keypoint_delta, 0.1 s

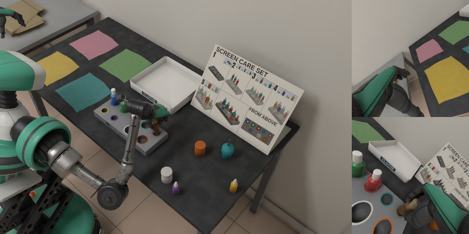R -75 1031 873, 1 100 0, 57 0 82, 21, tips 15 28 124, 24 63 126, 6 63 125, -10 43 56, -22 42 51. L -761 909 1347, 0 100 0, -56 0 -83, 96, tips 15 12 123, 21 -106 124, 4 -106 125, -13 -107 122, -28 -104 102. Base. Camera 1124, 1 75 66, 100 -1 0

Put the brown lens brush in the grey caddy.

R500501500508500512491500487t503514497i498490497m500495498r500500500l500500500 L500500500 B500500500
